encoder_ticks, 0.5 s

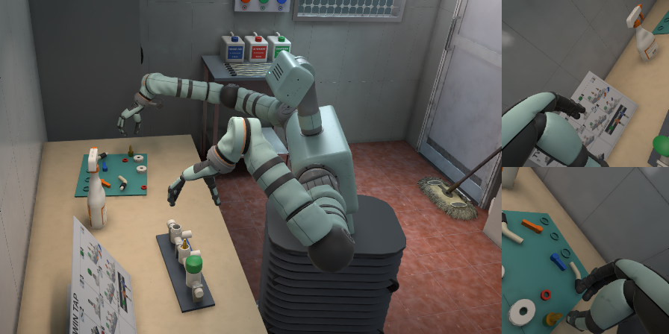R joints 76 66 -42 62 109 -74 5, 700 -378 111, -1 1 -100, 92 40 0, 23, tips 12 22 105, 20 58 105, 6 57 105. L joints -10 101 71 120 137 -113 76, 406 364 330, -1 0 -100, -100 0 1, 81, tips 13 10 103, 18 -89 104, 3 -90 105. Torso joints 128. Base. Camera 347 1303 973, -5 -86 -50, -100 1 8
2915,2800,1566,2750,3284,1204,2106,23,12,22,105,20,58,105,6,57,105,1933,3195,2854,3409,3606,763,2908,81,13,10,103,18,-89,104,3,-90,105,128,0,0,2048

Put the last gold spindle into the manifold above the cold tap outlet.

2893,2786,1567,2734,3256,1241,2087,23,12,22,105,20,58,105,6,56,105,1933,3195,2854,3409,3606,763,2908,81,13,10,103,18,-89,104,3,-90,105,128,0,0,2048
